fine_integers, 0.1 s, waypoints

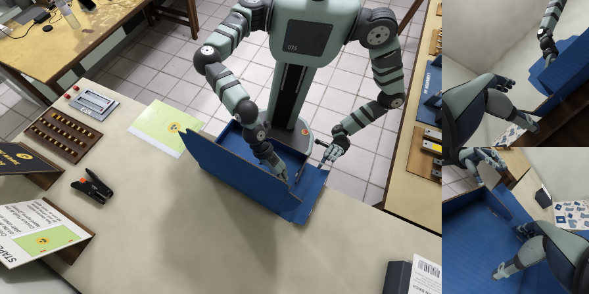R 554 3 861, -1 -5 -100, 36 93 -5, 81, tips 13 -11 103, 17 89 104, 4 88 105, -10 90 102. L 452 176 830, 91 -40 -6, -4 4 -100, 81, tips 13 10 103, 18 -89 104, 3 -90 105, -11 -90 102. Base. Camera 887 -30 1606, -44 -21 -87, -31 95 -6
55397,343,86141,5816,30834,-794,8060,1260,-1052,10322,1728,8937,10390,375,8821,10548,-1049,9021,10201,45209,17616,83026,-9985,15618,-14569,8060,1270,1024,10331,1781,-8928,10417,344,-8980,10472,-1067,-8991,10205,0,0,0

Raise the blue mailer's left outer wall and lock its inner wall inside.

52852,-3719,86594,5787,30876,-867,8060,1268,-1050,10329,1731,9030,10335,326,9004,10478,-1045,9037,10196,45196,17639,83060,-10146,15680,-14491,8060,1266,1061,10286,1689,-8856,10439,339,-8962,10567,-1106,-9007,10200,6,12,3
